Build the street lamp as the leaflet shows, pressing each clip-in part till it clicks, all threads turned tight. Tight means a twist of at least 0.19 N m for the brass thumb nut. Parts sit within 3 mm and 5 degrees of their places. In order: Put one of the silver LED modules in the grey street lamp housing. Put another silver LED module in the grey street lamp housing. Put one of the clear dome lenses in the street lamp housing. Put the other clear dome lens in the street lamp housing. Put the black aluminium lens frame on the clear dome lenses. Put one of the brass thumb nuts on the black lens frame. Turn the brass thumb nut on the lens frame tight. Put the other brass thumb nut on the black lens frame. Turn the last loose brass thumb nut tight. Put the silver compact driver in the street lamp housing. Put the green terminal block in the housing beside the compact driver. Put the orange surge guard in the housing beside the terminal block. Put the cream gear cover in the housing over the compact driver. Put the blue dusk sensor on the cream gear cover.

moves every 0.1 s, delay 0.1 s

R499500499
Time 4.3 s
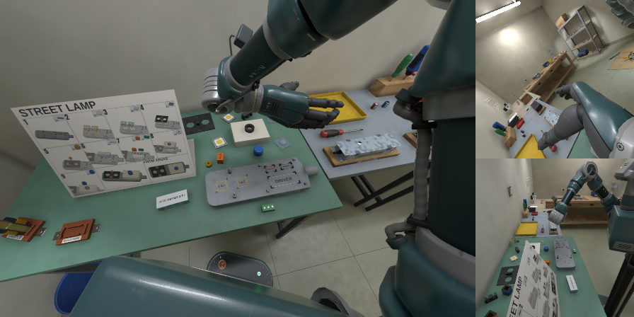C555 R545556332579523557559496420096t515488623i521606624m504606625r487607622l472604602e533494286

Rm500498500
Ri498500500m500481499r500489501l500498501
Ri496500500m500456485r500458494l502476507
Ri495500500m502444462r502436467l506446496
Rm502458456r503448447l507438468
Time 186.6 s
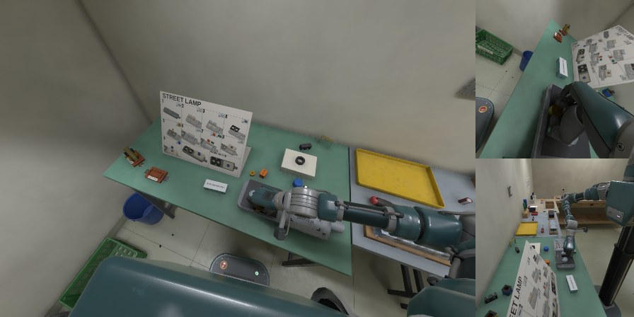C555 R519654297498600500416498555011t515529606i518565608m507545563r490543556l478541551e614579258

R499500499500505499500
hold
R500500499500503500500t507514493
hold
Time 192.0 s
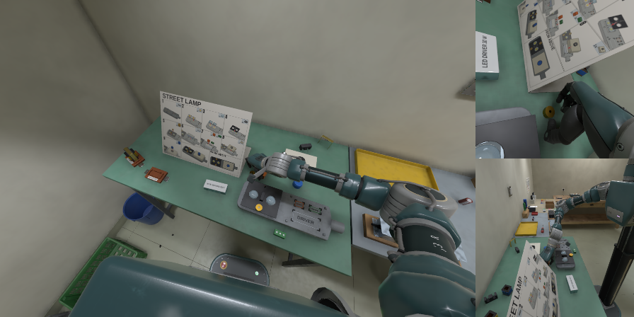C555 R517661341499600502447498585023t517521606i517573608m507544574r490540566l479539559e597589277

R498506499
R498506499
R498506499
R498506499
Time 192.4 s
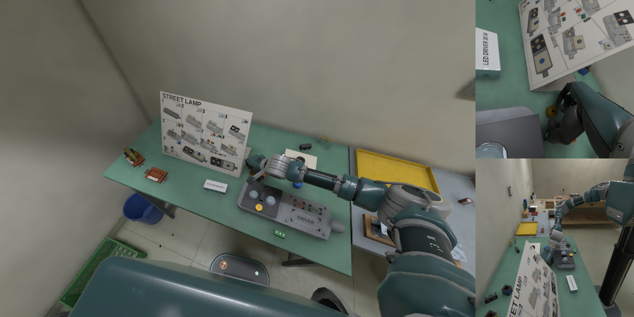C555 R516663341499600502447498585023t517521606i517573608m507544574r490540566l479539559e597590276

R499506499
R499505499
R499505499
R499504499
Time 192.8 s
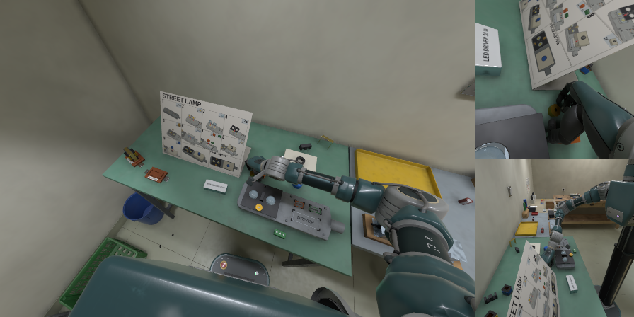C555 R516666341499600502447498585023t517521606i517573608m507544574r490540566l479539559e596591276

R499504499
R499503500
R499500499
hold
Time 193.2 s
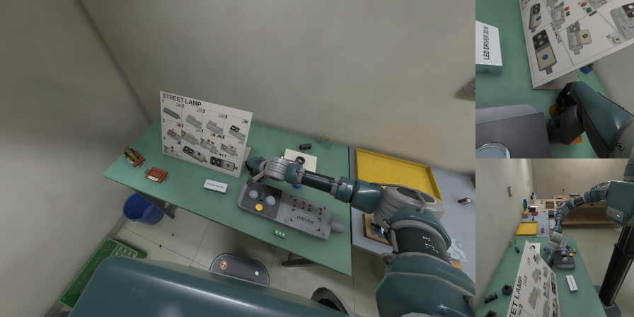C555 R516666341499600502447498585023t517521606i517573607m507544574r490540566l479539559e596592276

hold
hold
Rt500499500
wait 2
R499499500t500499501
Rt500500501i500498500
Rt500504500i500495500
Rt500505500
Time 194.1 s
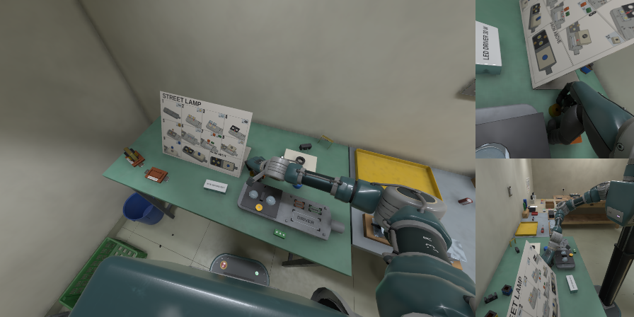C555 R516666341499600502447498585024t517520607i517572608m507544574r490540566l479539559e596592276

Rt501505500i501495500
Ri501495500
Rt500502500i500495500
Rt500502500i500495500
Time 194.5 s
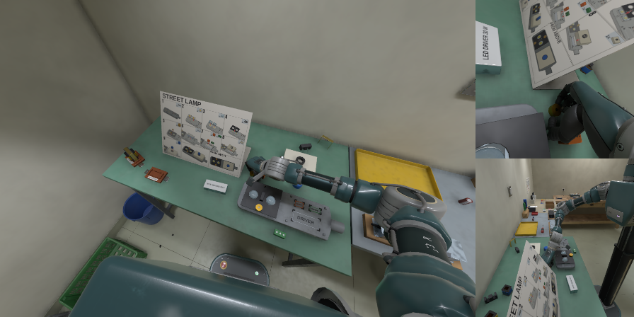C555 R516666341499600502447498585015t517525607i518566608m507544574r490540566l479539559e596592276

Rt500503500i500495500
Rt500504500i500498500
Rt500502499i500498499
Rt500505497i501495497m500500497r500500497l500500498
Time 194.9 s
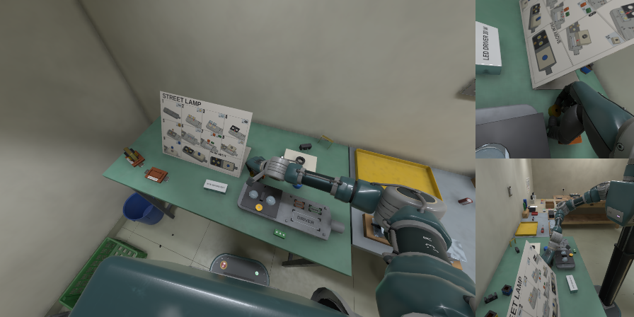C555 R516666341499600502447498585011t517527607i518563608m507544574r490540566l479539559e596592276

Rt501508496i502491495
Rm500500497r500500497l501500497
Rt501509496i502489495m500500497r500500497l501501497
Rm500500497
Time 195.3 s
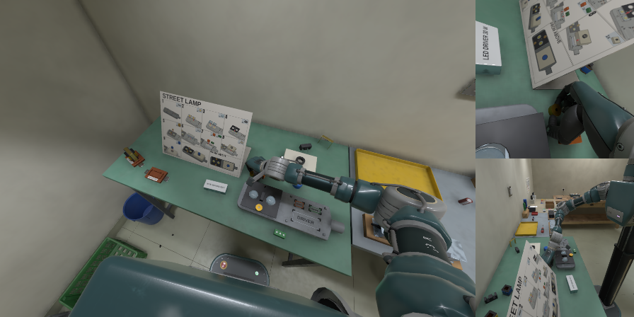C555 R516666341499600502447498585010t518528607i518563608m507544571r490540563l479539557e596592276

Rm500500497r500500497l500500498
Rm500500497r500500497l500500498
hold
R499496499m500500497r500501497l500501498
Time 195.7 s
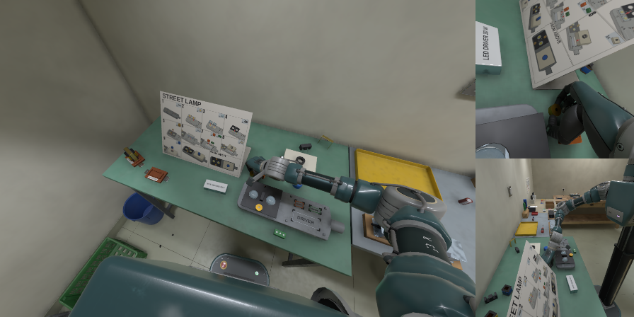C555 R516666341499600502447498585010t518529607i518563608m507544567r490540559l479540554e596592276

R499488498
R500480496500497499500m500500497l500501498
R501476494500491500500
R503477493500485500500m500501498r500501499l500501499
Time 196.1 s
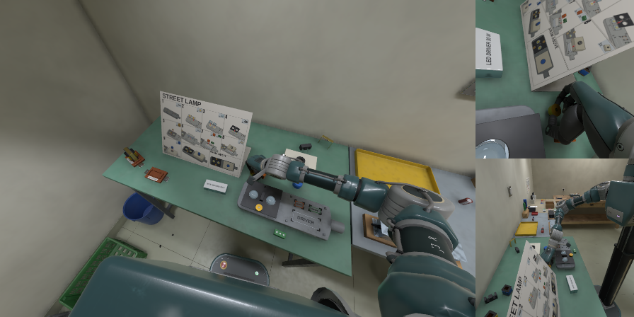C555 R517661340499600502445498584010t518529607i518563608m507544564r490541557l478541552e597590276

R503479492500482500500
R503481490500481500500
R503482488499481500500r499502499
R505484487499481500500
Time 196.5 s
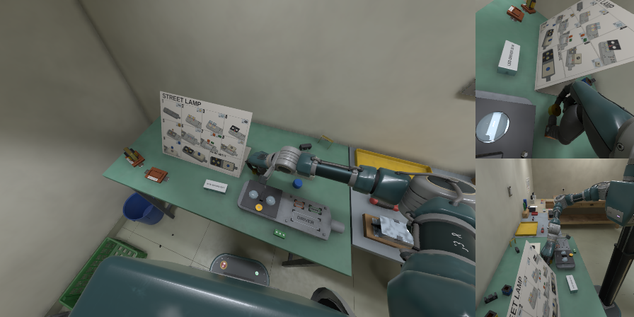C555 R518653337499600502426498568011t518529607i518563608m507545563r490542556l478542551e602579277

R505485486500481500500e508473501
R506486485500481500500
R506487484500482500500
R507488483500482500500
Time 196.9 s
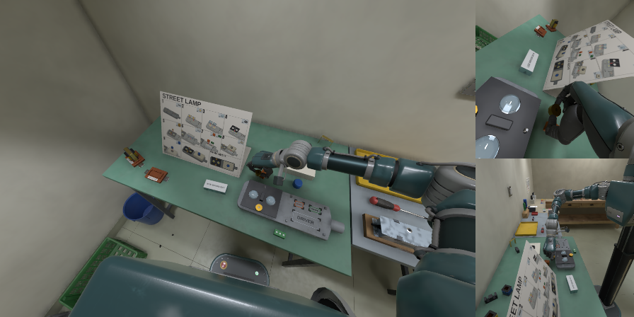C555 R521647331498600501411498546011t518529607i518563608m507545563r490543556l478542551e605569277

R507490482500481499500
R507491481499481499500
R507494481499481500500
R507498482500483500500
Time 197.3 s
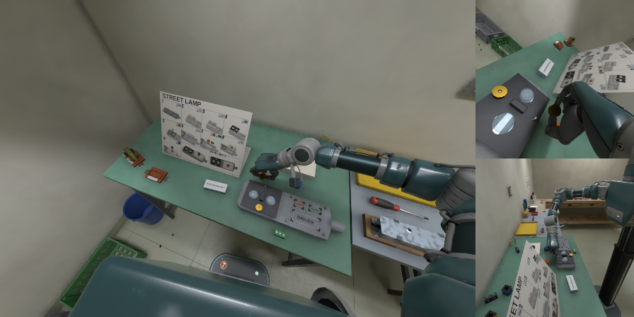C555 R524644324499600500403499523011t518529607i518563608m507545563r490543556l478542551e608567274

R506504485500489500500
R503506489500495500500
R501504494
hold
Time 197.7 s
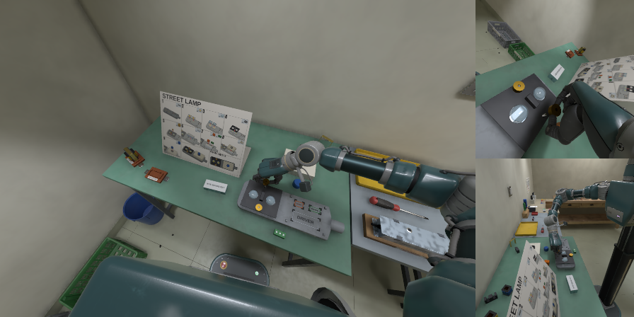C555 R527645319498600500400498509011t518529607i518563608m507545563r490543556l478542551e610568271

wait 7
R499501499
R499503499501500499500
R500505499
R500505499502500500500e500500500
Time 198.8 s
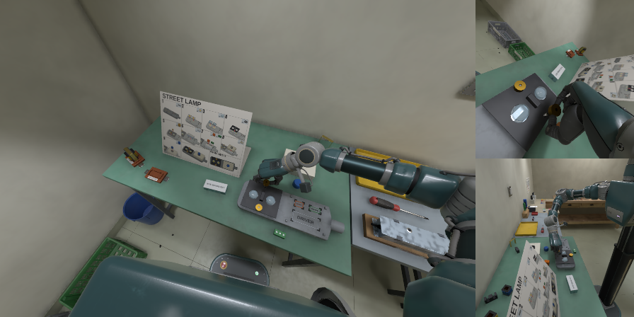C555 R527646319498600500400498509011t518529607i518563608m507545563r490543556l478542551e610569271

R500506499502500500500
R499505499503500500500
R499506498
R499505499
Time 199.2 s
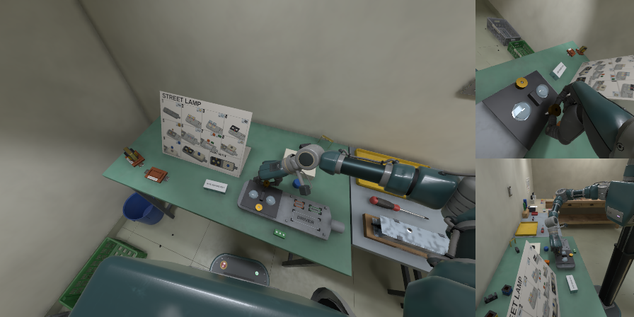C555 R527648319498600503400498509011t518529607i518563608m507545563r490543556l478542551e610569270

R499506499501500499500
R499505500
R499504499
R499502499
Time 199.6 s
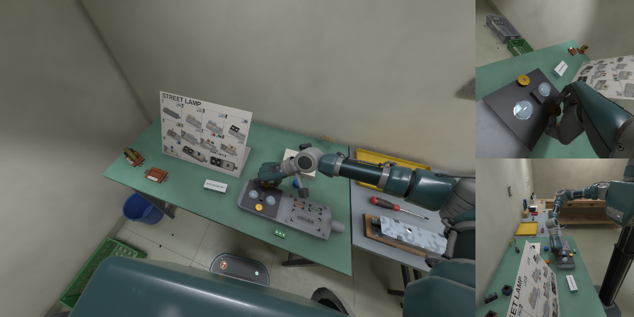C555 R527650319499600504400499509011t518529607i518563608m507545563r490543556l478542551e610570270

R498502499
R499503499
R499503499
R499503499t499508496
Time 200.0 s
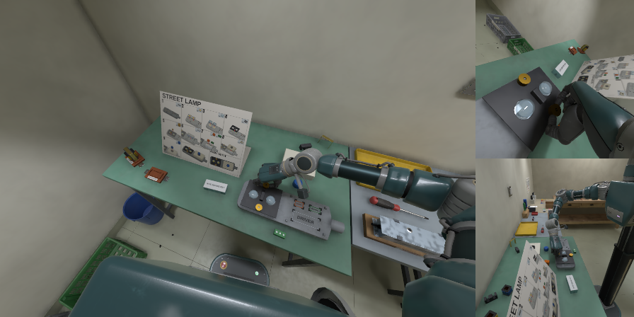C555 R527651319499600504400499509011t518529607i518563608m507545563r490543556l478542551e610570271

R499504499
R499499499
hold
hold
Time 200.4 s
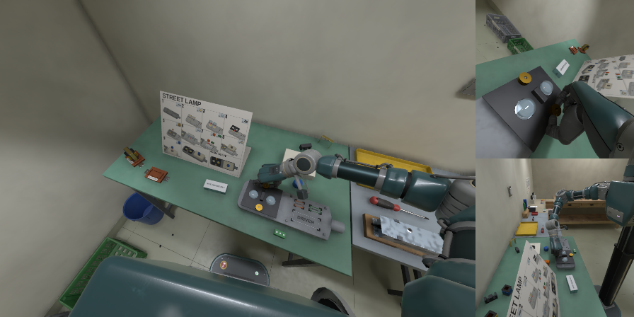C555 R527652319499600504400499509011t517529607i518563608m507545563r490543556l478542551e610571270

hold
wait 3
R499500499
R499502499
hold
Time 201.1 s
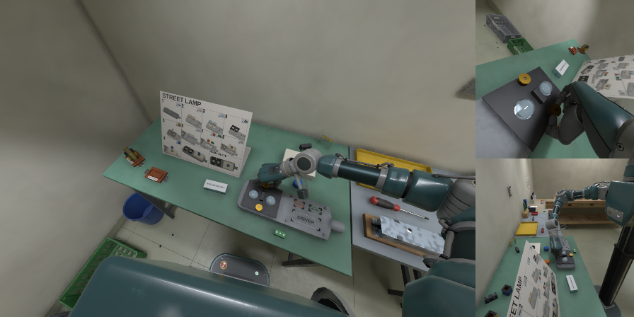C555 R527652319499600504400499509011t517529607i518563608m507545563r490543556l478542551e610571270

R499503499
hold
R499503499
R499502499
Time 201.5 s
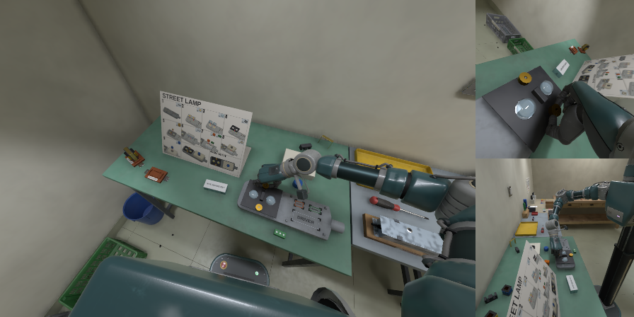C555 R527653319499600504400499509011t517529607i518563608m507545563r490543556l478542551e610571271

R499502499
R500501499
hold
hold
Rt501509497i501492497m500500501r500500501
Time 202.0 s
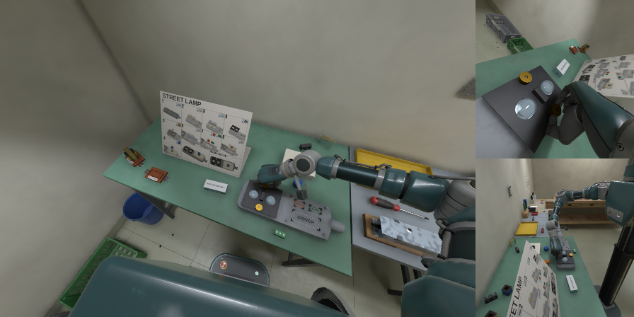C555 R527653319499600504400498509011t517529607i518564608m507545563r490543556l478542551e610572271

Rt500501499i500501499m500500502l500500501
Rt500497500i501505500m500500503r500499502l500499502
Rt497497500i504504500r500499502
Rt492499500i509501500m500500502r500499502l501499502
Rt487502500i511497500m500500502r500500502l501500502
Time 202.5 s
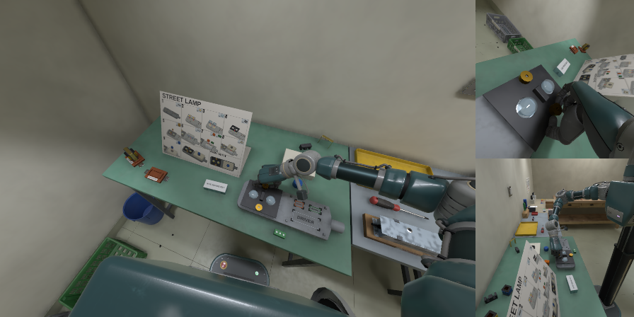C555 R528654319499600504400499509015t515527607i520568608m507545565r490542558l478541553e609572270

Rt488504500i509495500
Rt495505500i504494500m500500502r500500501
Rt503509499i498491498r500500501l500500501
Rt508512497i493488496
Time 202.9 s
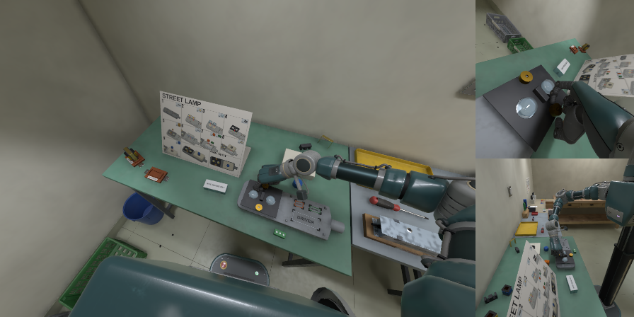C555 R528654319499600504400499509008t503531607i530562608m507545568r490542560l478541555e609572271

Rt509509498r500500501
Rt508507498i494491496
Rt509507497i495492495m500500501l501500501
Rt509507496
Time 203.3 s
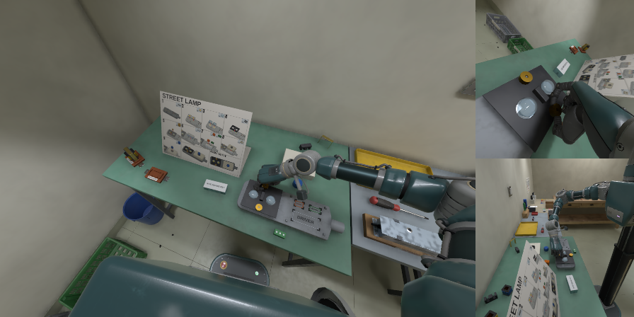C555 R527654319499600504400498509004t507534607i528560609m507545568r490542561l478541555e609572271

Rt509508495i495491494
Rt509508495i494491494
Rt509508495
Rt509509495i496489495
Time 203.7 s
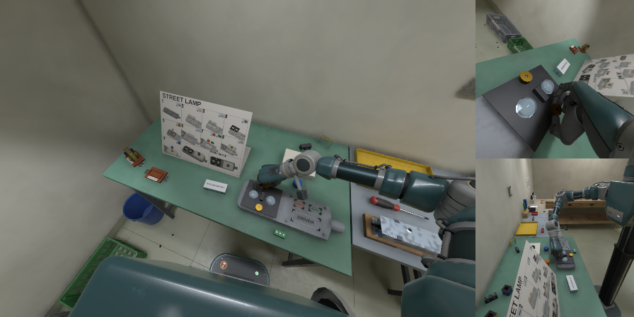C555 R528654319499600504400499509007t513532607i522564609m507545569r490542561l479541556e609572271

Ri498489495
Rt503498499i498499499
Rt502497499i499502499
Rt501496500i500504500r500500501
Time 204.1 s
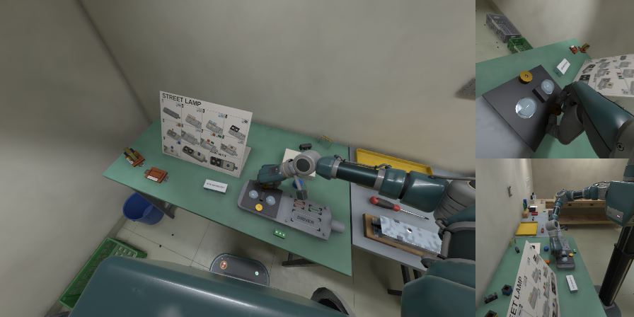C555 R527654319499600504400499509010t518530607i517565609m507545569r490542561l479541556e609572270

Rt498497500i501503500
Rt493499500i506501499
Rt487501500i511498499
Rt486503500i512495500
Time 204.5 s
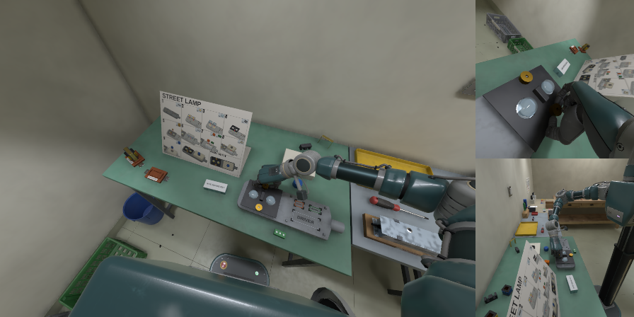C555 R527654319499600504400499509015t514527607i521568608m507545569r490542562l479541556e609572271

Rt491505500i507494500
Rt499508499i500492499
Rt506511498i495489497
Rt508512496i493488495
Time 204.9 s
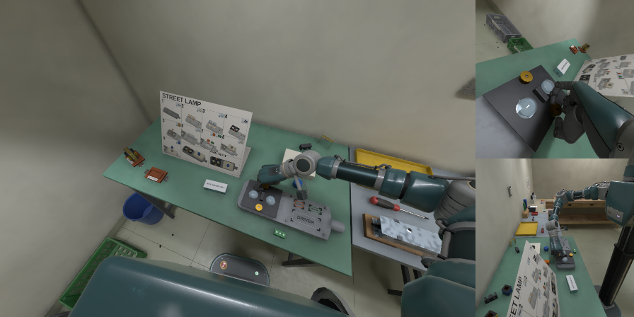C555 R527654319499600504400499509005t504533606i529561608m507545569r490542562l479541556e609572271

Rt509507498i495491496
Ri494492495
Rt510507497
Rt510507496i494492494
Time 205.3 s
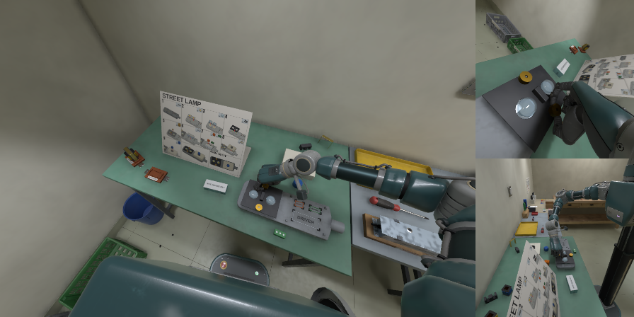C555 R527654319499600504400499509004t507534607i527560609m507545569r490542562l479541556e609572271

Rt510508495i495491494
Rt509508495i494491494
Rt509508495
Rt508509495i496489495
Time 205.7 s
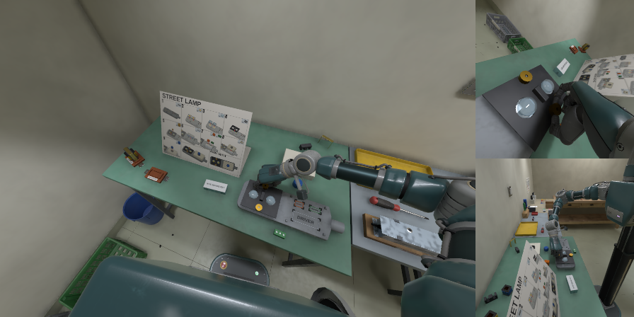C555 R528654319499600504400499509008t513532607i521564609m507545569r490542562l479541556e609572270

Rt507509495
Rt503497500i499500500
Rt502496499i500503499
Rt500496500i500504499
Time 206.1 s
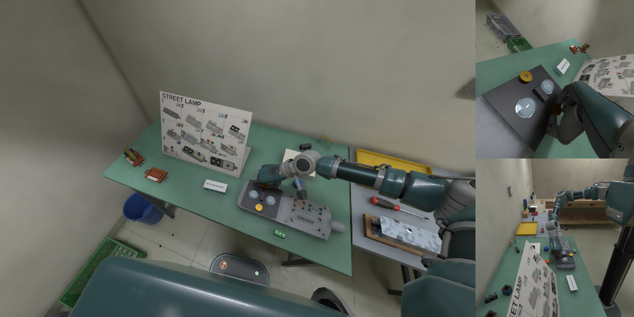C555 R527654319499600504400499509011t518529607i517565609m507545569r490542562l479541556e609572270

Rt495498500i504502499
Rt489500500i509499500
Rt486503500i512496500
Rt489504500i510495500
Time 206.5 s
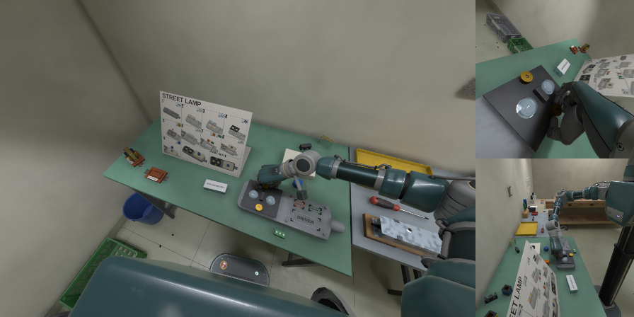C555 R527654319499600504400499509014t511527607i524567608m507545569r490542562l479541556e609572271

Rt496506500i503493499
Rt504510498i497490497
Rt508513497i493488496
Rt509508498
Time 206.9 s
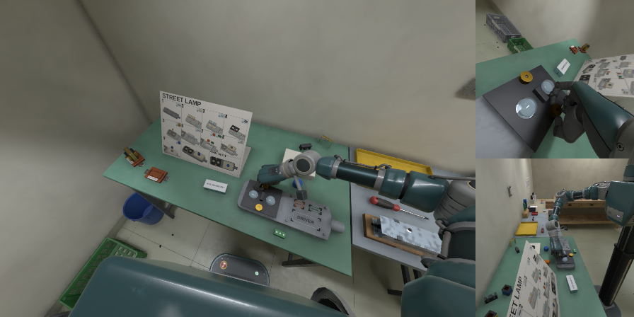C555 R527654319499600504400499509004t505534606i529560608m507545569r490542562l479541556e609572271

Ri494491496
Rt509507497
Rt509507496i494491495
Rt509508495i494491494
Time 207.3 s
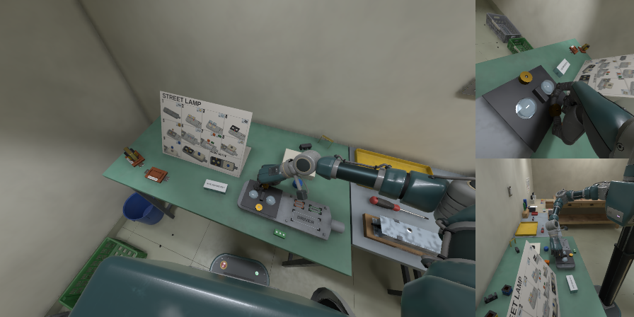C555 R527654319499600504400499509005t508533607i527561609m507545569r490542562l479541556e609572271

Rt510508495
Rt510509494i496490494
Ri497489494
Rt507509495
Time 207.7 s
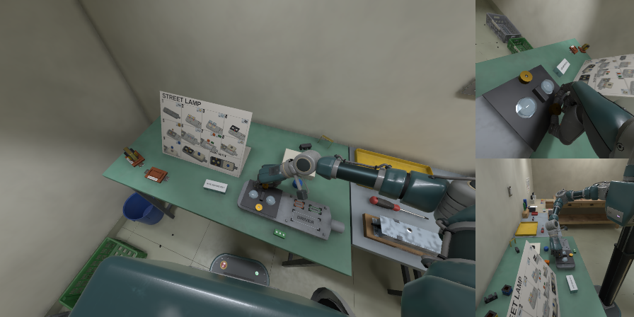C555 R528654319499600504400499509008t515532607i521564609m507545569r490542562l479541556e609572271

Rt503498499i498499499
Rt502497499i499502499
Rt501496499i499504499
Rt498497500i502503499
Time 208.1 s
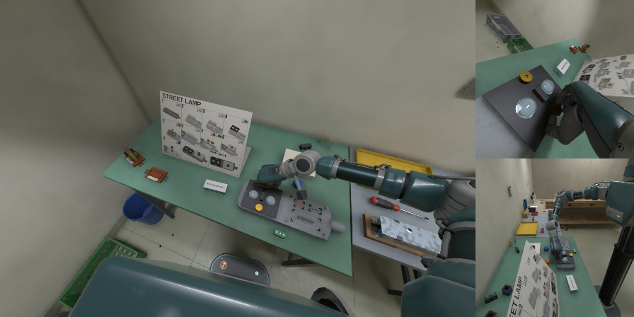C555 R527654319499600504400499509012t518528606i517566609m507545569r490542562l479541556e609572271

Rt492499501i507500500
Rt487502500i512497500
Rt486504500i511495500
Rt492505500i506494500
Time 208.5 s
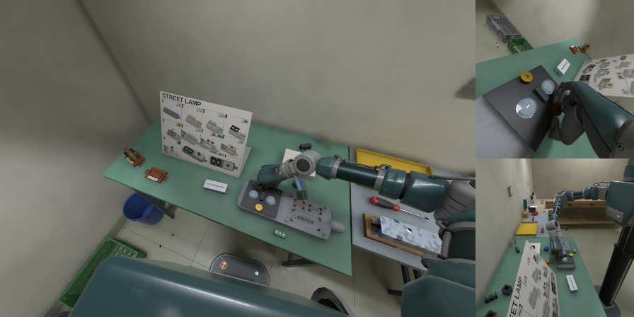C555 R527654319499600504400499509013t508528607i526566608m507545569r490542562l479541556e609572271

Rt501508499i499491498
Rt507512497i494489496
Rt509512496i494489495
Rt508508498i494491496
